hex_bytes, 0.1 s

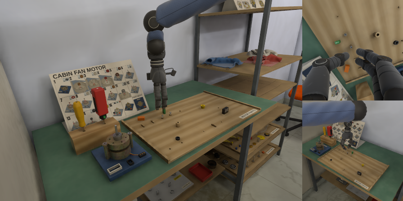R 17 356 794, 1 100 -6, 14 -6 -99, 17, tips 0 -20 177, 15 19 178, -15 19 178. Base. Camera 445, -3 39 92, 100 7 0

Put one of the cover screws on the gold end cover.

80F7EF8247FE7FE80AE3A800800800800800800800800800800800800
